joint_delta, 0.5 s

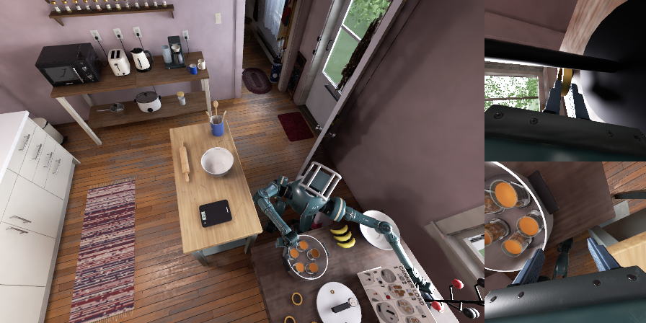R joints 132 19 -107 80 129 -97 32, 448 -70 216, -1 -1 -100, 42 -91 0, 76. L joints 61 94 -80 51 -142 21 162, 320 938 46, 38 85 -36, -15 -33 -93, 14. Torso joints 208. Base. Camera 818 -261 1565, -52 -18 -83, -40 92 4

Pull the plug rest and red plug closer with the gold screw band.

L506487525469571505401492 B500500500
